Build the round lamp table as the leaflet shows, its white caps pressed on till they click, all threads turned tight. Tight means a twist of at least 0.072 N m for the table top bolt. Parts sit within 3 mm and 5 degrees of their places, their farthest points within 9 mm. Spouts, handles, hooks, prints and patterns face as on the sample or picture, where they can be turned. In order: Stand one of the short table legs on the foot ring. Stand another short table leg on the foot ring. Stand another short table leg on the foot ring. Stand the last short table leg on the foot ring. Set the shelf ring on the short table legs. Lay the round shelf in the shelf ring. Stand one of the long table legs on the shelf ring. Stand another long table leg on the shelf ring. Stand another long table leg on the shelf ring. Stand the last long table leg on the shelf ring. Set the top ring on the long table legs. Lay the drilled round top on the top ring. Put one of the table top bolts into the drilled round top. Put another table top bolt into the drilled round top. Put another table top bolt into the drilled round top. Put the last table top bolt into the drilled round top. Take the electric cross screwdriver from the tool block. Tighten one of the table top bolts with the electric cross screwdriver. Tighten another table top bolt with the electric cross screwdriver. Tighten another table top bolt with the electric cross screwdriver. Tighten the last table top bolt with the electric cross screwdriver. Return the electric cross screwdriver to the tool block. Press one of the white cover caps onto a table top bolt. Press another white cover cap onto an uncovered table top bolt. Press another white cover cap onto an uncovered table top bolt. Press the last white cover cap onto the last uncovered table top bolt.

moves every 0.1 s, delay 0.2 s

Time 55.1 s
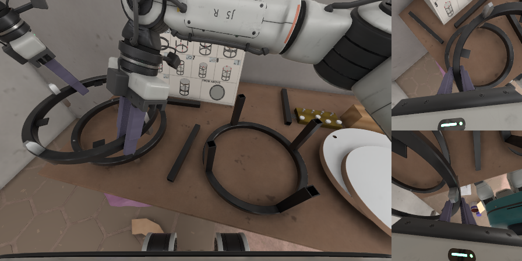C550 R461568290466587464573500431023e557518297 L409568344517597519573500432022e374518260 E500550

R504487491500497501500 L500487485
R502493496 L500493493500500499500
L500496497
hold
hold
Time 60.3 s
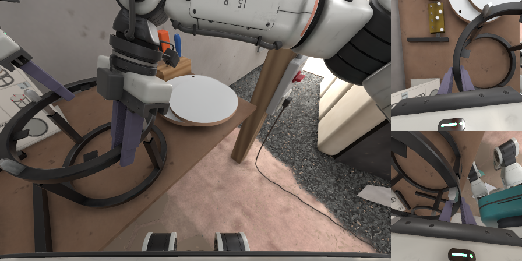C550 R463568283468587462576500435023e558519297 L408568335517597520576500436022e370519253 E500550

R501508500 L500508499
R501512501 L500512499
R500515501 L499516500
R501515501 L500514499
R501515500 L499515499
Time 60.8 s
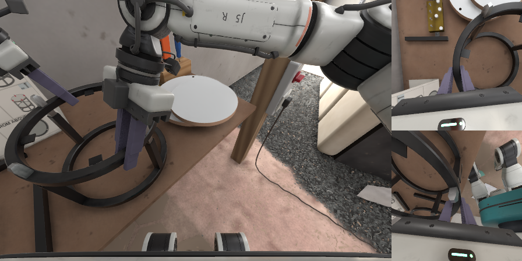C550 R463572284468587462576500435023e559521298 L408572335517597520576500436022e370521253 E500550

R501515501 L499514499
R501514501 L499514499
R501516501 L499516499
hold
hold
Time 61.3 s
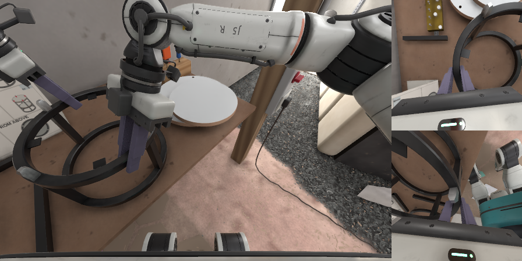C550 R463575284468587462576500435023e558523299 L408575336517596521576501435022e369522254 E500550

R501514501 L499514499
R501512501 L499512499
R501508501 L499508499
R501503501 L499504499
R501501501 L499502499
R500501500500500499523 L500503499499500500523
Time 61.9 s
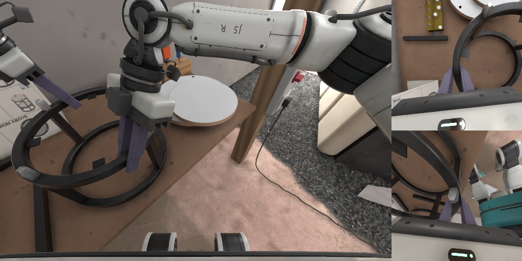C550 R463574284467587462576500435023e559522298 L408574335517596521576501435022e369522253 E500550

L500502499
hold
hold
R501500500500500500500
hold
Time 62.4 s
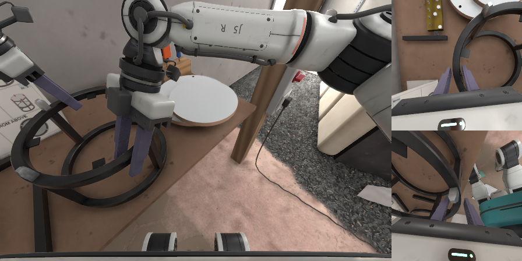C550 R463574283468587462576500435046e559522298 L408575335517597520576500435045e369522253 E500550

hold
R500497500 L499497500
R501493501 L499493500
R502487502 L499486499e501493499
R502482503 L499481498
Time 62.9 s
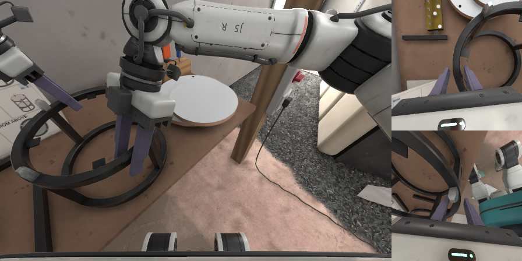C550 R463573284468587462576500435046e559522298 L408573335517597520576500435045e370522253 E500550

R502480503 L499479498
R503481503 L499481499
R502486502 L499485499
R501491501 L499490499
L499496500
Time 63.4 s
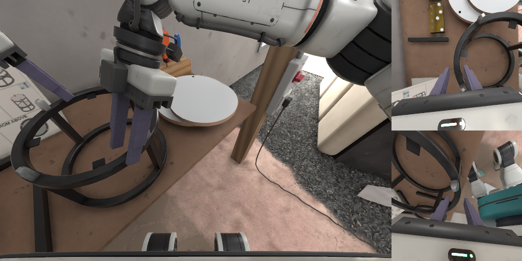C550 R465563285468587462576500435046e559518297 L407563334517597520576500435045e370518253 E500550

L500499500
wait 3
R500500501 L500501500
L499502501
hold
hold
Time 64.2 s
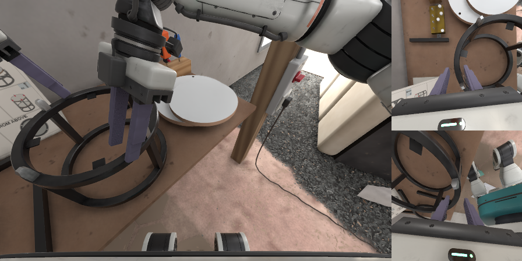C550 R465562285468587462576500435046e559517297 L407562334517597520576500435045e371518253 E500550

hold
R500499500e500494499 L500499500
R500493500e500490499 L500493500e500491500
R500486501e500485500 L500486500e500484500
R500480500e500480500 L501479500e500479500
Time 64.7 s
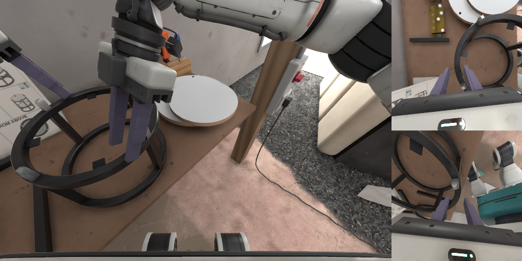C550 R465562285468587462576500435046e559515297 L407562334517597520576500435045e371517253 E500550

R500475500e500477500 L500475500e501477501
R500473500e499476499 L500473500e501477501
R500477500e500478500 L500477500e501479500
R500481500e500480500 L500480500e500480500
R500480500e500480500 L500480500e500480500
